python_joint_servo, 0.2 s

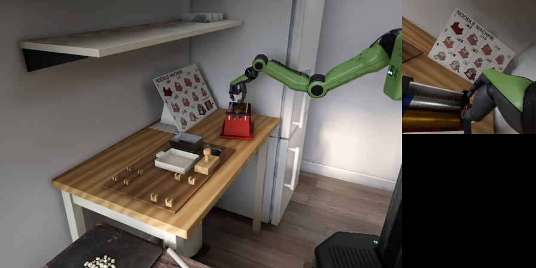R joints 47 15 67 -79 17, 696 -325 969, 0 0 -100, 91 -42 0, 20, tips 13 20 125, 15 67 125, 6 43 74, -10 41 66. Torso joints 730. Base. Camera 665 1217 1467, 13 -90 -41, -99 -14 0
arm.servo_j([0.816, 0.265, 1.178, -1.387, 0.302])
arm.gripper.move(0.020)
arm.move_thumb(0.013, 0.020, 0.125)
arm.move_index(0.015, 0.067, 0.125)
arm.move_middle(0.006, 0.043, 0.074)
arm.move_ring(-0.010, 0.041, 0.066)
torso.move(0.730)
base.move(0.000, 0.000, 0.000)

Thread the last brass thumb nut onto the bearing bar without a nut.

arm.servo_j([0.735, 0.266, 1.337, -1.466, 0.331])
arm.gripper.move(0.012)
arm.move_thumb(0.018, 0.029, 0.124)
arm.move_middle(0.006, 0.043, 0.075)
base.move(0.000, 0.000, 0.001)
